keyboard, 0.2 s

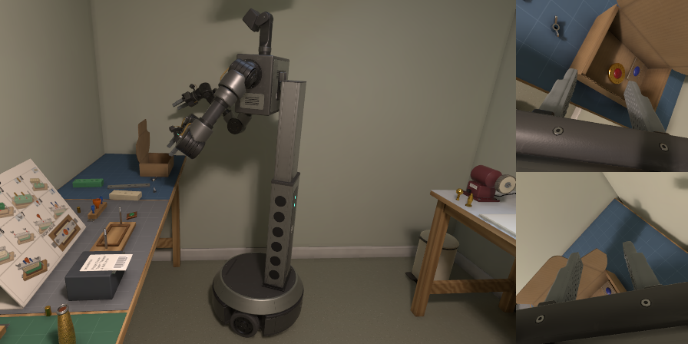R -488 244 1995, -86 51 6, 28 39 88, 50. L -447 437 1667, -63 76 15, -36 -46 82, 58. Base. Camera 596, 2 31 95, 100 -6 0

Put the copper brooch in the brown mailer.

L> a22 f9 s49 k3 q5 l2 z4
